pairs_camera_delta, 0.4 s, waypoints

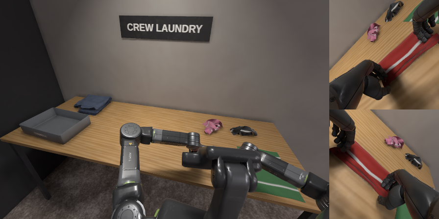R 371 322 863, -3 90 44, 15 -43 89, 26, tips 15 26 124, 21 67 125, 4 67 125, -12 68 122, -28 70 109. L 187 292 908, -5 89 44, -41 39 -83, 25, tips 15 -27 125, 21 -67 125, 4 -67 125, -13 -67 122, -28 -69 109. Base. Camera 733, 2 -87 -50

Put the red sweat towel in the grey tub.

R: position x=-5 y=+0 z=-23 rotation rx=-1.5 ry=+0.0 rz=+0.1 grip=+10 thumb thumb_x=+0 thumb_y=-6 thumb_z=+0 index index_x=+0 index_y=+6 index_z=+0 middle middle_x=+0 middle_y=+6 middle_z=+0 ring ring_x=+0 ring_y=+6 ring_z=+0 little little_x=+0 little_y=+6 little_z=+0 | L: position x=-6 y=+0 z=-22 rotation rx=-1.4 ry=-0.4 rz=+0.7 grip=+11 thumb thumb_x=+0 thumb_y=+6 thumb_z=+0 index index_x=+0 index_y=-7 index_z=+0 middle middle_x=+0 middle_y=-7 middle_z=+0 ring ring_x=+1 ring_y=-7 ring_z=+0 little little_x=+0 little_y=-7 little_z=+0 | base forward=+0 left=+0 turn_left=+0.0
